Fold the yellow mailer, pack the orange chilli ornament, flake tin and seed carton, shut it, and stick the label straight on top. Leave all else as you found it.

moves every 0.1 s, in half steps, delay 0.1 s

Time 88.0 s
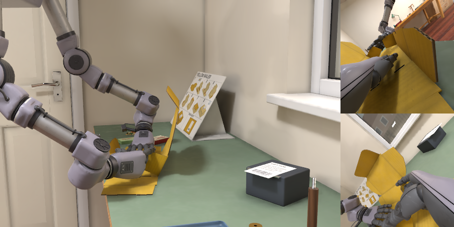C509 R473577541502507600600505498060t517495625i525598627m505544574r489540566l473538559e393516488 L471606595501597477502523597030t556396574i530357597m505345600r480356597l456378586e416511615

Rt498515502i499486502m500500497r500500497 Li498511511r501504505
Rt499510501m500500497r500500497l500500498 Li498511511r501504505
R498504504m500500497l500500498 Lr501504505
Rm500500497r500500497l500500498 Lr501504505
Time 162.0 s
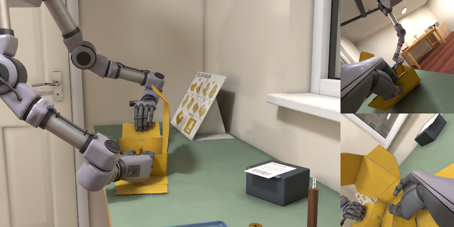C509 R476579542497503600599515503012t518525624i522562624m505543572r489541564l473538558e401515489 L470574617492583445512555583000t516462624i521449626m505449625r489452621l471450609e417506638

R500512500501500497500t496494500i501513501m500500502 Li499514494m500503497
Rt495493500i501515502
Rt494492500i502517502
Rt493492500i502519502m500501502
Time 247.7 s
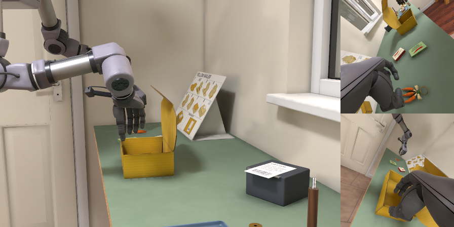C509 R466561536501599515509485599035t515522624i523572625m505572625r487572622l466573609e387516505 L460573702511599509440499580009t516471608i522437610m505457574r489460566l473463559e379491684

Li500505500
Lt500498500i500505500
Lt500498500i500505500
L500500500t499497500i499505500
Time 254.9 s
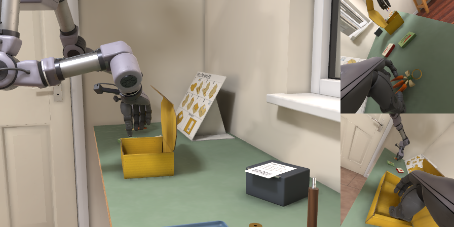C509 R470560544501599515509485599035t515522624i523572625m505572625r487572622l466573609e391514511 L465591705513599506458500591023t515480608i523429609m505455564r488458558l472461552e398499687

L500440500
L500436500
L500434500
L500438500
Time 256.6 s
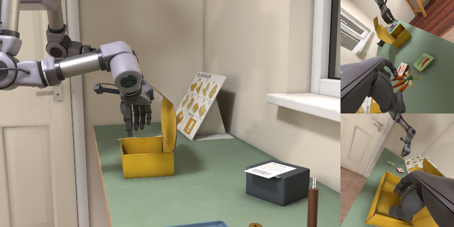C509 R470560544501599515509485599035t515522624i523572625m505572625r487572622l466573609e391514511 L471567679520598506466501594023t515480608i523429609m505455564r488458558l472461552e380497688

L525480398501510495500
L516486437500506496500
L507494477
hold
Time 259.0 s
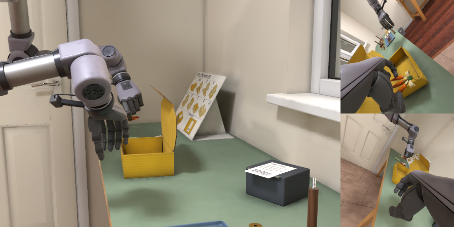C509 R459560483501599515509485598035t515522624i523572625m505572625r487572622l466573609e380514450 L465562598525597507472500596023t515480608i523429609m505455564r488458558l472461552e370508610

hold
hold
L517508462501504497500
L535518423501506495500
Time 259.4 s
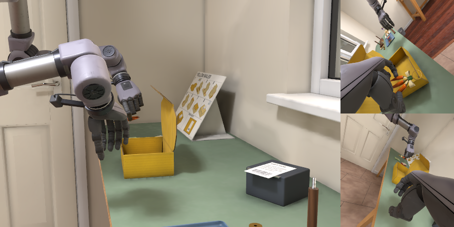C509 R459560483501599515509485599035t515522624i523572625m505572625r487572622l466573609e380514450 L465563598525597507473500596023t515480608i523429609m505455564r488458558l472461552e370508610

L547522397501508495500
L545522400501508495500
L544520406503508493500
L543520404503508493500
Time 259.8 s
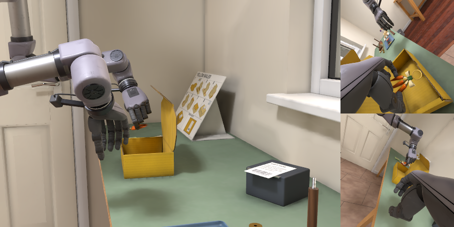C509 R459560483501599515509485599035t515522624i523572625m505572625r487572622l466573609e380514450 L474567578529595506478501598023t515480608i523429609m505455564r488458558l472461552e379515587

L544520403501510495500
L541520410501508495500
L524512443
L509504476501502497500
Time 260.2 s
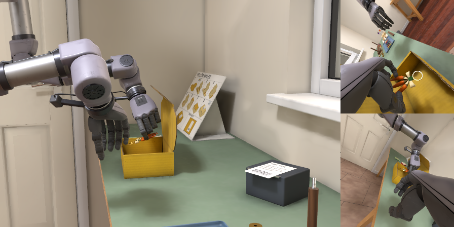C509 R459560482501599515509485599035t515522624i523572625m505572625r487572622l466573609e380514450 L483571559533594505484500599023t515480608i523429609m505455564r488458558l472461552e388515566

hold
hold
hold
hold
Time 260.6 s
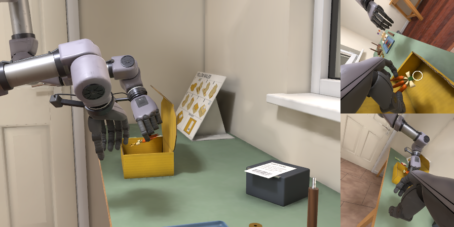C509 R459560482501599515509485599035t515522624i523572625m505572625r487572622l466573609e380514450 L484571558534594505485500599023t515480608i523429609m505455564r488458558l472461552e389515563

L499500503
L498500504
hold
hold
Lt502496499
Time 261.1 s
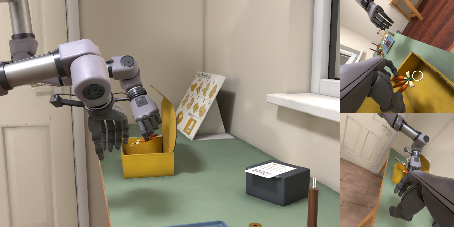C509 R459560482501599515509485599035t515522624i523572625m505572625r487572622l466573609e380514450 L483571558534594505485500599023t515480608i523429609m505455564r488458558l472461552e389515563

hold
L503514501
L507538500
L510556501
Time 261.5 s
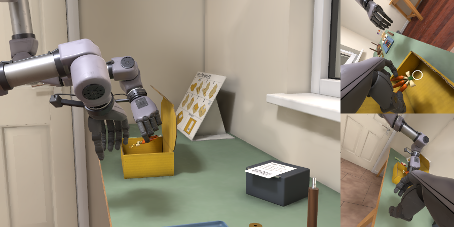C509 R459560482501599515509485599035t515522624i523572625m505572625r487572622l466573609e380514450 L483573558534594505485500599023t516480608i523428609m505455564r488458558l472461552e389515563

L507562500499500503500
L504562500499500505500
L503558501498500508500
L503550501498500513500
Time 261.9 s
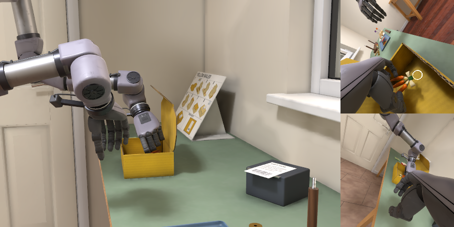C509 R459560482501599515509485599035t515522624i523572625m505572625r487572622l466573609e380514450 L485586558531595505485500599023t516480608i523428609m505455564r488458558l472461552e394515566

L503542501498500520500
L503534501496500521500
L503526501496500521500
L500518500498500515500
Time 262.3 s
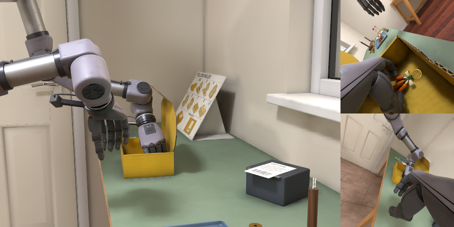C509 R459560482501599515509485599035t515522624i523572625m505572625r487572622l466573609e380514450 L485595559519598503485500599023t516480608i523428609m505455564r488458558l472461552e403513568

hold
hold
hold
Lt500498500i500502500
Lt500501500i500501500
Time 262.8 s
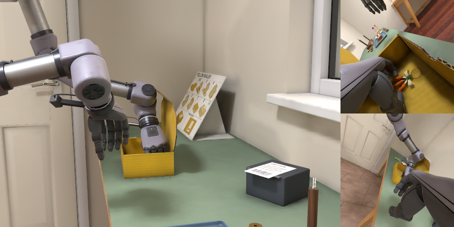C509 R459560482501599515509485599035t515522624i523572625m505572625r487572622l466573609e380514450 L485596559514599502485500599023t516480608i523429609m505455564r488458558l472461552e408512569

Li500499500
Lt500501500
Lt500501500i500498500
Lt500502500i500498500
Lt500506501i500494502m500500501
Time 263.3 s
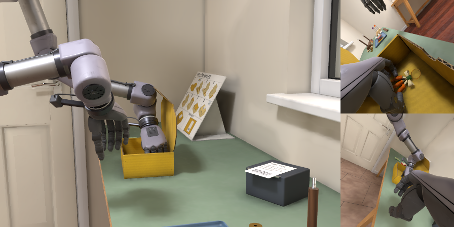C509 R459560482501599515509485599035t515522624i523572625m505572625r487572622l466573609e380514450 L485596559514599502485500599025t515481608i523428609m505455564r488458558l472461552e408512569

Lt500505502i500492503m500501505r500501504l500501503
Li501492503m500501507r500501505l500501505
Li500492503m500501507r500501506
Lm500500505r500501505l500501504
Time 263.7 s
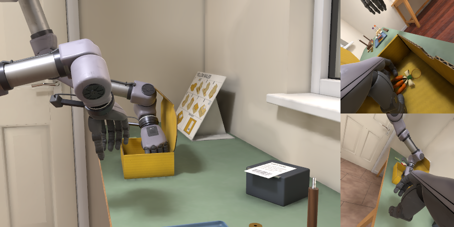C509 R459560483501599515509485599035t515522624i523572625m505572625r487572622l466573609e380514450 L485596559514599502485500599031t515486610i524423610m505457570r489459562l473462556e407512569

L497506499i500494503m500500503
Li500494503m500500502l500500502
Ll500500501
L496494498501500495500i500494503
L493470497504500484500
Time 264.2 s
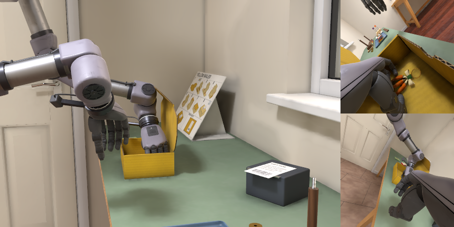C509 R459560483501599515509485599035t515522624i523572625m505572625r487572622l466573609e380514450 L485596559514599502485501599031t515486610i524422610m505457574r489460566l473462559e407512570

L488442496504500476500i500496501
L486418497506500475500t500499500i500503499
L487408498503500482500i500505498
L485404498
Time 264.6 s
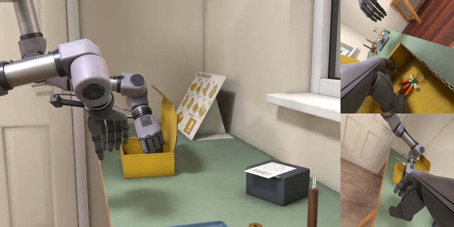C509 R459560483501599515509485598035t515522624i523572625m505572625r487572622l466573609e380514450 L483585558527596504485500599035t515486610i524417613m505457574r489460566l473462559e395515566

L487422498
L493460500
hold
hold
